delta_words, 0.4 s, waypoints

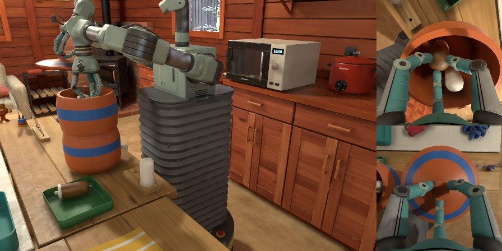R -565 151 1319, -43 84 -33, -20 27 94, 28, tips 0 -21 146, 21 13 146, -17 11 145. L -365 277 1046, 5 100 -6, -79 0 -61, 31, tips 0 22 146, 22 -10 146, -17 -16 145. Base. Camera 579, 0 35 94, 100 0 0

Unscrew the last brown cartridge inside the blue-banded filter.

R up 1 close 15t501524488i459479467m540481464 L down 8 away 1 tipnear 3 ccw 63 tipleft 4 close 15t500496499i491502497m503507499 B500500500
